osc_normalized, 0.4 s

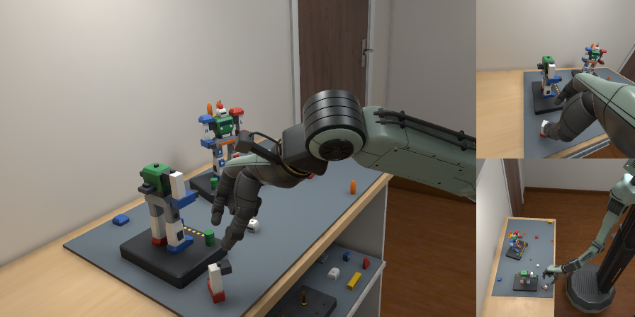R 520 329 146, 30 36 -88, 82 -57 5, 32, tips 20 21 148, 19 91 150, 8 53 89, -13 48 79. Base. Camera 137 724 476, 61 -71 -36, -78 -62 -8

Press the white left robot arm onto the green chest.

[0.001, 0.001, -0.228, 0.000, 0.000, 0.000, 0.44, 0.000, 0.000, 0.000, 0.000, 0.000, 0.000, 0.000, 0.000, 0.000, 0.000, 0.000, 0.000, 0.000, 0.000, 0.000]
